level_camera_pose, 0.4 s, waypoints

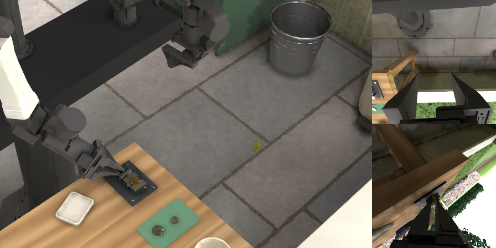R -99 1175 894, 83 53 -20, 54 -65 53, 9. L 40 1073 1188, 3 100 -1, 66 -1 75, 75. Camera 1195, 4 75 66, 100 -5 0
R475794473583553480554435553009 L510768547503600499566499575075

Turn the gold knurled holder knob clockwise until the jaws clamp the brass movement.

R475794473593535490536414536007 L510768547503600499566499576075
